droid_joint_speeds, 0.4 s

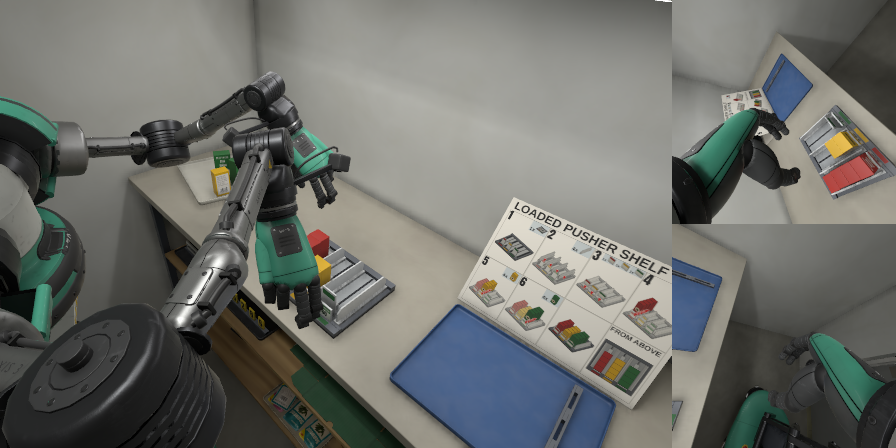R joints 121 49 -103 114 96 -115 153, 404 -220 333, 5 16 -99, -5 -99 -16, 51, tips 15 14 124, 24 80 126, 6 80 125, -10 40 66, -22 39 60. L joints 73 22 -47 92 61 -91 -24, 541 44 331, 28 25 -93, -34 93 15, 55, tips 15 -12 124, 24 -82 126, 6 -81 125, -10 -40 66, -22 -39 60. Torso joints 357. Base. Camera 256 -592 772, 38 70 -60, 90 -44 6

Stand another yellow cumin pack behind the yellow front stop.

[-0.02, -0.09, 0.00, -0.07, 0.01, 0.00, 0.01, 0.47, 0.000, 0.000, 0.000, 0.000, 0.000, 0.000, 0.000, 0.000, 0.000, 0.000, 0.000, 0.000, 0.000, 0.000, 0.000, -0.02, 0.03, 0.02, -0.03, 0.02, 0.02, -0.05, 0.43, 0.000, 0.000, 0.000, 0.000, 0.000, 0.000, 0.000, 0.000, 0.000, 0.000, 0.000, 0.000, 0.000, 0.000, 0.000, 0.000, 0.047, 0.089, 0.033]
